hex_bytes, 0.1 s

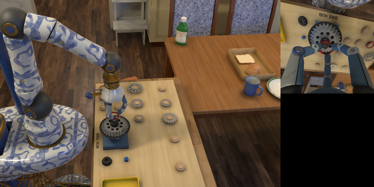R -96 822 815, -1 100 1, 25 -1 97, 27, tips 0 -23 146, 18 10 146, -18 12 146. Base. Camera 995, 1 66 75, 100 -1 0

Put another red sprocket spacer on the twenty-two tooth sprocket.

801800834800800800E97800800800800800800800800800800800800
